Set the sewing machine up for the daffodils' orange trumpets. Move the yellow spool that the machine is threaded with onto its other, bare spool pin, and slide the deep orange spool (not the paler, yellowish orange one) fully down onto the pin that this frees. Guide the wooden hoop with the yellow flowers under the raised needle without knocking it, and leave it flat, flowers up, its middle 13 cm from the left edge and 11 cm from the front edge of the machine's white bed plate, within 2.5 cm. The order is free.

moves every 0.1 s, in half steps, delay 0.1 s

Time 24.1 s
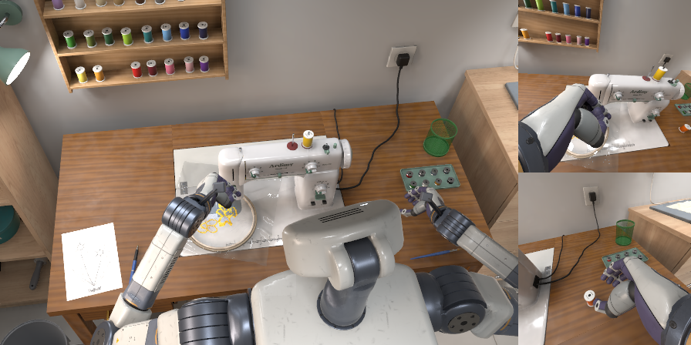C554 R607828459446579531549499587040t515519624i521575626m504575625r487575622l472577609e666775356 L488789442567571521530500405000t522456580i517453624m506457574r490460567l478462560e424801350

hold
hold
hold
R488508506
R478520514
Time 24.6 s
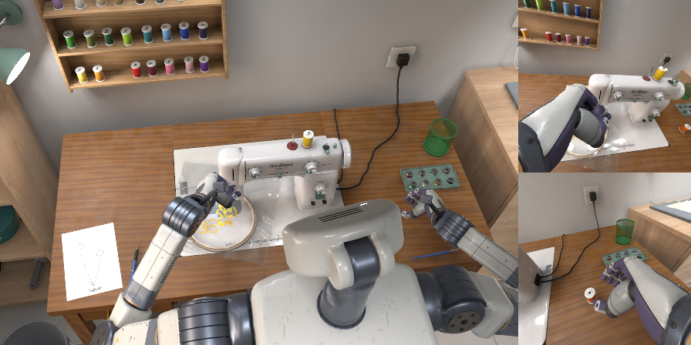C554 R607828459446579531549500587040t515519624i521575626m504575625r487575622l472577609e667774355 L488789442567571521530500405000t522456580i517453624m506457574r490460567l478462560e424801350

R470532518
R468540519
R475542515
R484538509
R492528504
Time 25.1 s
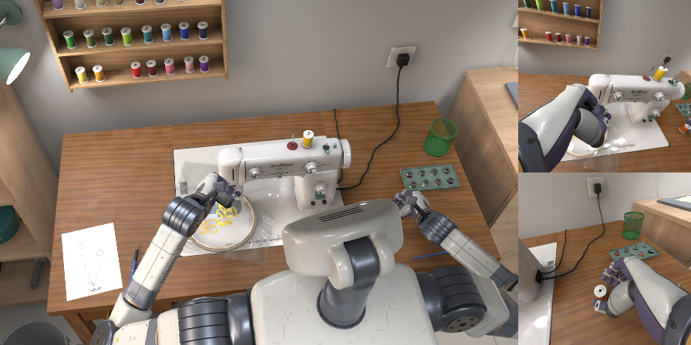C554 R600837463446579530549500587040t515519624i521575626m504575625r487575622l472577609e659786358 L487789442567571521530500405000t522456580i517453624m506457574r490460567l478462560e424801350

R496518502
R499508502
hold
hold
hold
Rt500512500i500487500m500488500r500487500l500489500
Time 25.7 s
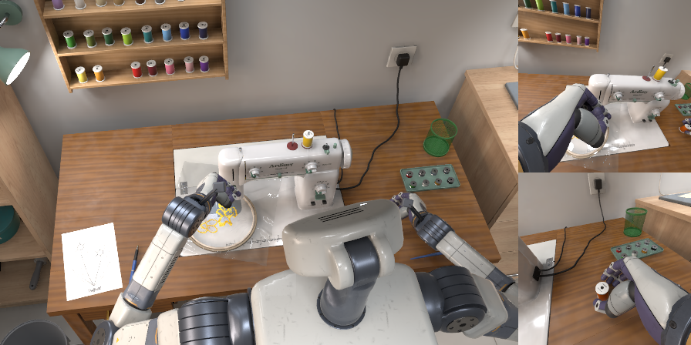C554 R599841463446579531549500587040t515519624i521575626m504575625r487575622l472577609e657789358 L488789442567571521530500405000t522456580i517453624m506457574r490460567l478462560e424801350

hold
Rt500511500i500486499m500488500r500487499l501489500
Rl501494500
Rt500507498i500495498m501499499r500496500l500494500
Rt501518494i500492497m501498498
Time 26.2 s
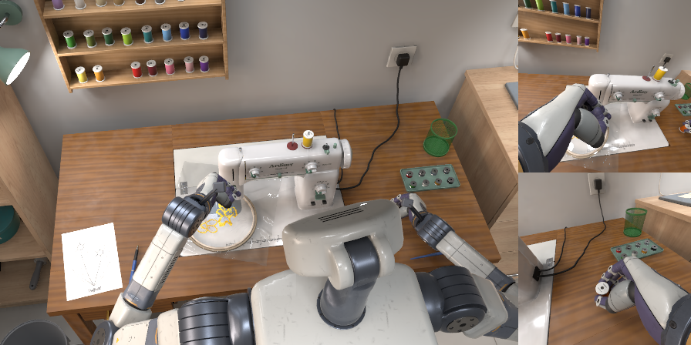C554 R599841463446579531549500587020t515527625i521562626m503563626r487560621l473563610e657789358 L488789442567571521530500405000t522456580i517453624m506457574r490460567l478462560e424801350

Rt502526490i499488495m501495497
Rt502523491
Rt502522492i499485495m500490497r500498500l500498500
Ri499484495
hold
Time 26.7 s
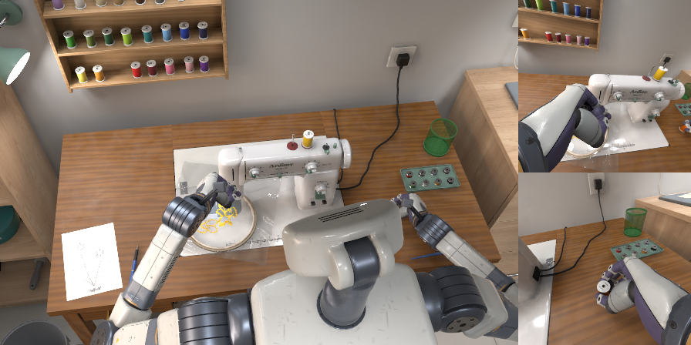C554 R599841463446579531549500587018t516531623i521563625m504565626r487558622l472559609e657789358 L488789442567571521530500405000t522456580i517453624m506457574r490460567l478462560e424801350

hold
R500482500
R500460500498498499500
R498434499500496500500
R497416501500492500500e537438521
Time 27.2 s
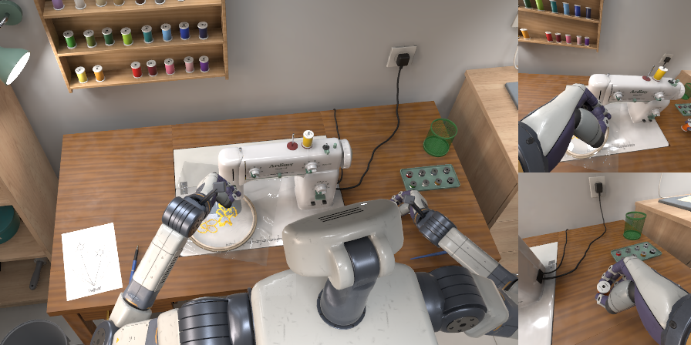C554 R599835463446579530548500588018t516531623i520563626m504564626r487557622l472558609e658787359 L488789442567571521530500405000t522456580i517453624m506457574r490460567l478462560e424801350

R493404500500488500500e542422527
R490398500501482498500e542410531
R485396497501478498500
R482392498501476498500
R480392498500476500500
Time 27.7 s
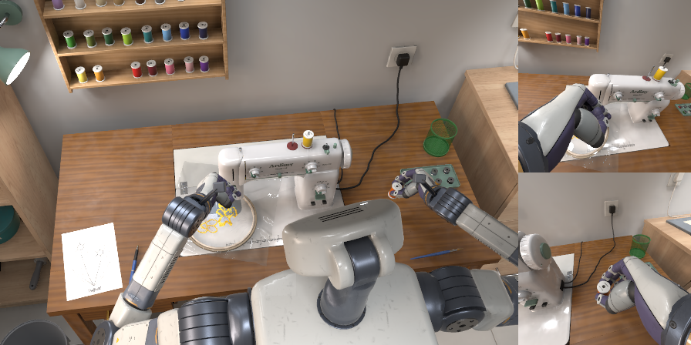C554 R596809463444579523535499593018t516531623i520563626m504564626r487557622l472558609e668767365 L488789442567571521530500405000t522456580i517453624m506457574r490460567l478462560e424801350

R478390500500474500500
R474392499501474498500
R471396500501474498500
R461400504500472500500
R447408510500472500500
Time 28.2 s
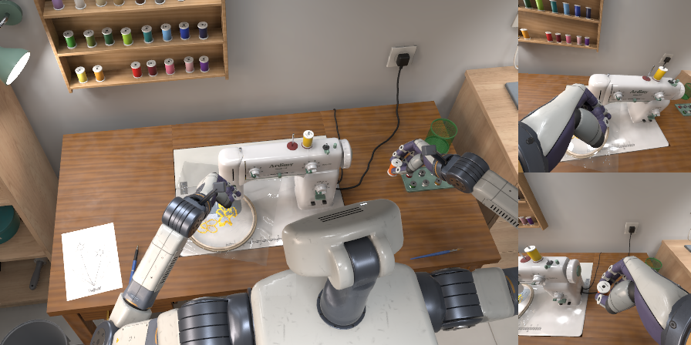C554 R590781462441580510513498599018t516531623i520563626m504564626r487557622l472558609e672751371 L488789442567571521530500405000t522456580i517453624m506457574r490460567l478462560e424801350

R431418516501470498500
R418430521499472497500
R405446525499474497500
R397460529501476498500
R395478532503478499500t501522493i500485495m501490496
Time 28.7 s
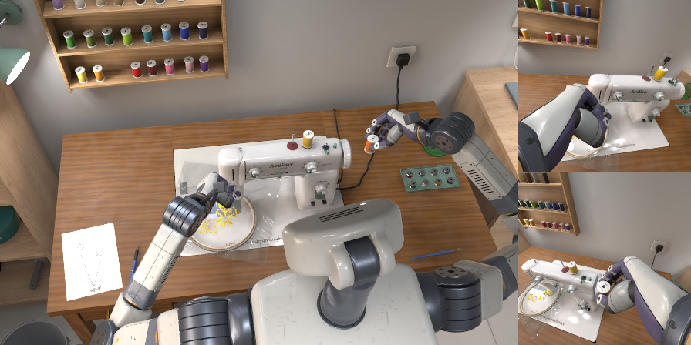C554 R569763466442581494488498599018t516531623i520563626m504564626r487557622l472558609e658766395 L488789442567571521530500405000t522456580i517453624m506457574r490460567l478462560e424801350

R395490532502482501500
R397500533500484500500
R396502535501482498500
R396502535501482498500
R397502533503484499500
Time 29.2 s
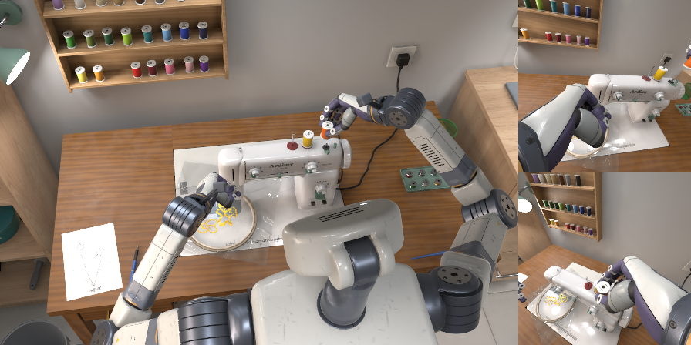C554 R542761475445582485470498595018t516530624i521562626m504564626r487557622l472558609e634769417 L488789442567571521530500405000t522456580i517453624m506457574r490460567l478462560e424801350

R414510526502486501500
R439516518500490500500
R468516512
R489514505
R500510500502500501500
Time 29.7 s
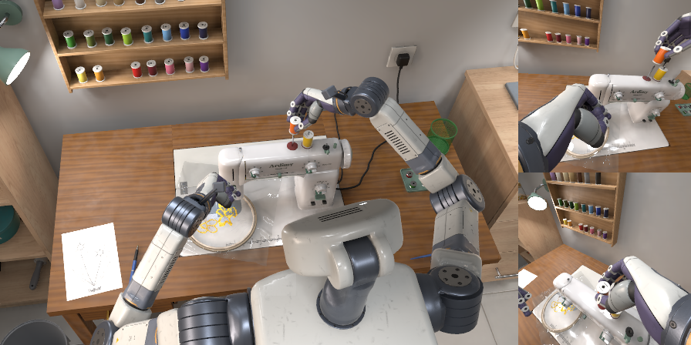C554 R525764480447582480461498592018t516530624i521562626m504564626r487557622l472558609e618769426 L487789442567571521530500405000t522456580i517453624m506457574r490460567l478462560e424801350

R503504499
hold
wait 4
R500502500
R499504502498500499500
R499506502
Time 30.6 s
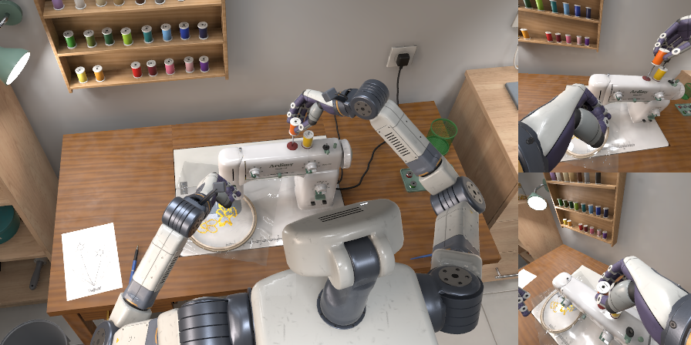C554 R525765480447582480461497592018t516530624i521562626m504564626r487557622l472558609e618770425 L488789442567571521530500405000t522456580i517453624m506457574r490460567l478462560e424801350

R497506501
R498506499
R500508500
R500510500
R500512500498500499500
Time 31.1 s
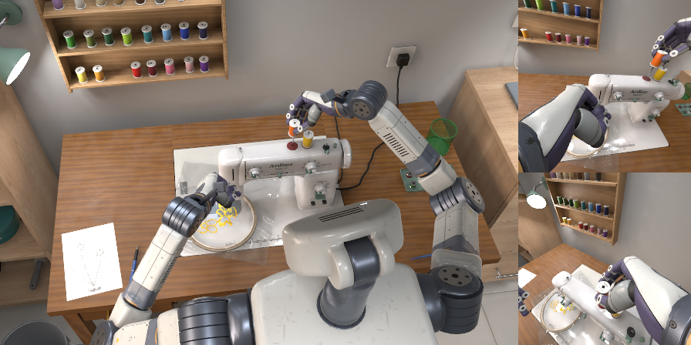C554 R525767480447582479461498592018t516530624i521562626m504564626r487557622l472558609e618770425 L488789442567571521530500405000t522456580i517453624m506457574r490460567l478462560e424801350

R500510500
hold
hold
hold
R500510500
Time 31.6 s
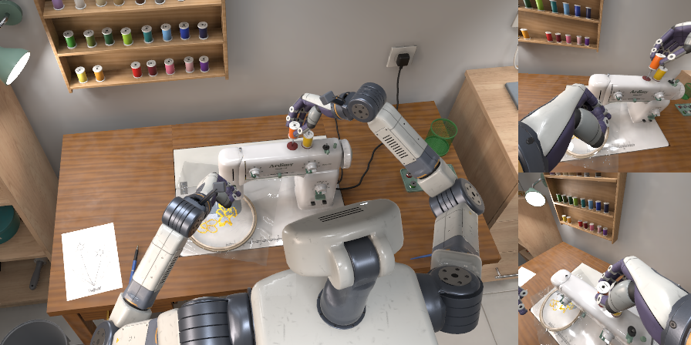C554 R525769480447582479461499592018t516530624i521562626m504564626r487557622l472558609e618771425 L488789442567571521530500405000t522456580i517453624m506457574r490460567l478462560e424801350

R500522500
R500530500
R502532501
R502534501
R500532500
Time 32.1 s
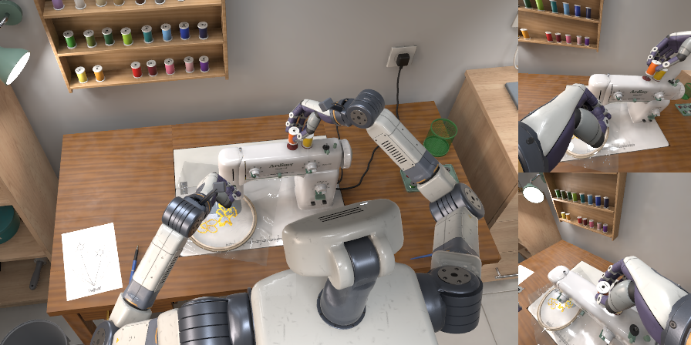C554 R525775480447582479461499592018t516530624i521562626m504564626r487557622l472558609e618774423 L488789442567571521530500405000t522456580i517453624m506457574r490460567l478462560e424801350

R498524499
R500514500t501517495i499490497m500492497
R500506500t500506499i500496499m500497499
Rt500499500i500501500m500501500r500501500l500501500
Rt500497500i500503500m500503500r500504500l500504500
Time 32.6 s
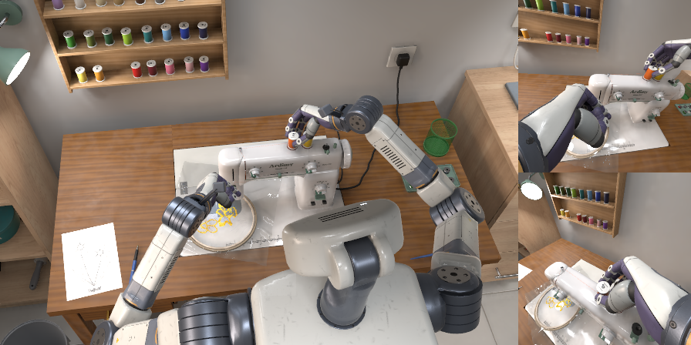C554 R525779480447582479461499592019t516529624i521563626m504564626r487557622l472558609e619776422 L488789442567571521530500405000t522456580i517453624m506457574r490460567l478462560e424801350

Rt500496500i500505500m500505500r500506500l500506500
Rt499493500i500509500m500508500r500514500l500513500
Rt500495500i500506500m500505500r500510500l500512500
Rr500508500
Rm500499500
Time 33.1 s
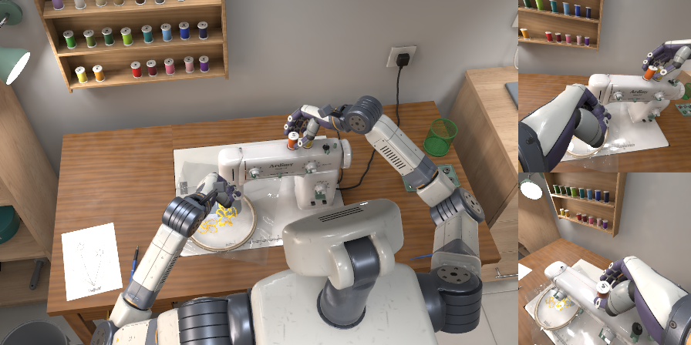C554 R525780480447582479461499592035t515522624i521572626m504572626r487570622l472572610e619776421 L488789442567571521530500405000t522456580i517453624m506457574r490460567l478462560e424801350

Rt500501500
Rt500501500
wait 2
R503484499t499496500i500503500m500504500r500504500l501504500
R504468501
R509448501
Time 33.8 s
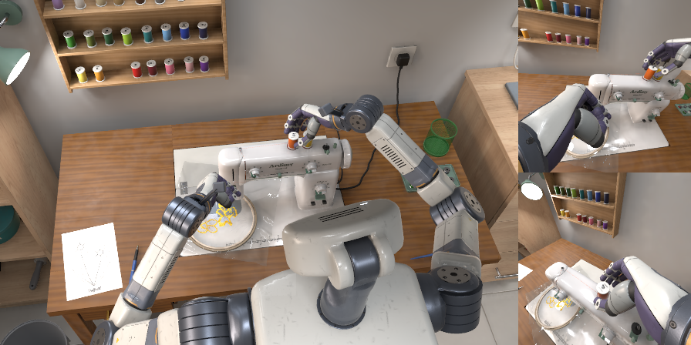C554 R525777480447582479461499592037t515521624i521573626m504573626r487574622l472576610e619776422 L488789442567571521530500405000t522456580i517453624m506457574r490460567l478462560e424801350

R517436497500502500500t500499500e511466512
R531436483501514503500e532472500
R544446465498524506500
R554452450497532508500
R557456445497534508500
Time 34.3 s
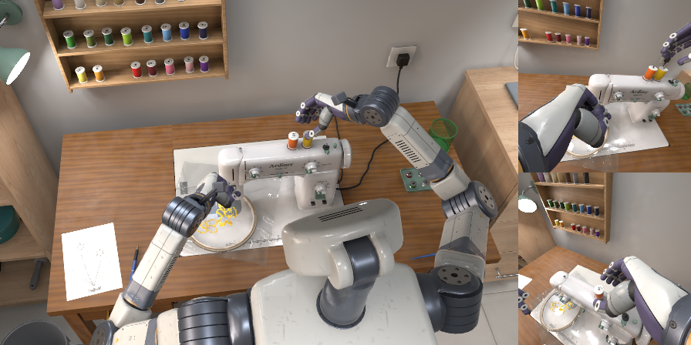C554 R532763476443581485473498596041t515519624i521574626m504575626r487576622l473578609e624770422 L487789442567571521530500405000t522456580i517453624m506457574r490460567l478462560e424801350

R552464449497530508500
R544470457495526507500
R532478468497520505500
R523484477498514503500
R514492487
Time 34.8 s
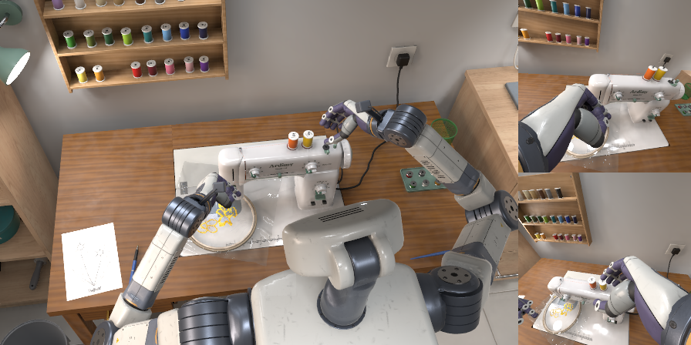C554 R544754465436577499497499600041t515519624i521574626m504575626r487576622l473578609e636769416 L488789442567571521530500405000t522456580i517453624m506457574r490460567l478462560e424801350

hold
hold
hold
hold
hold
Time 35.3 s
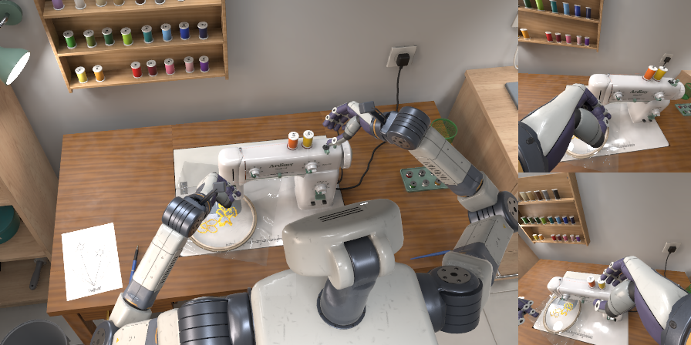C554 R545753464436577499499500600041t515519624i521574626m504575626r487576622l473578609e638768415 L488789442567571521530500405000t522456580i517453624m506457574r490460567l478462560e424801350

hold
hold
hold
hold
hold
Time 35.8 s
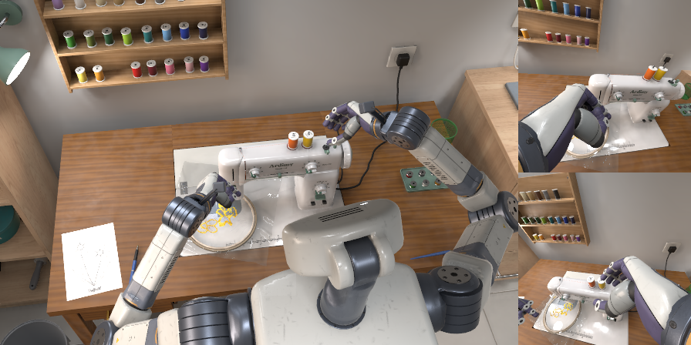C554 R545753464436577499499500600041t515519624i521574626m504575626r487576622l473578609e638768415 L488789442567571521530500405000t522456580i517453624m506457574r490460567l478462560e424801350

hold
hold
hold
hold
hold
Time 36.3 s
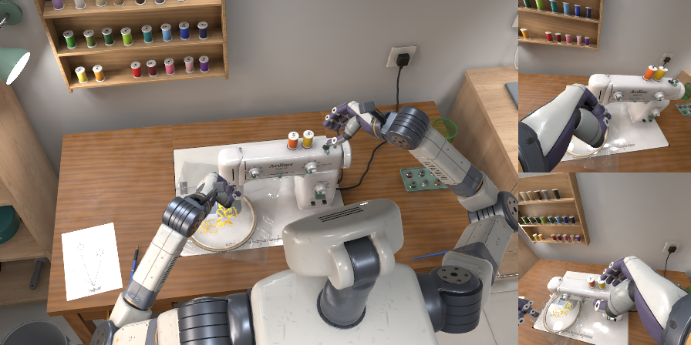C554 R545753464436577499499500600041t515519624i521574626m504575626r487576622l473578609e638768415 L488789442567571521530500405000t522456580i517453624m506457574r490460567l478462560e424801350

done
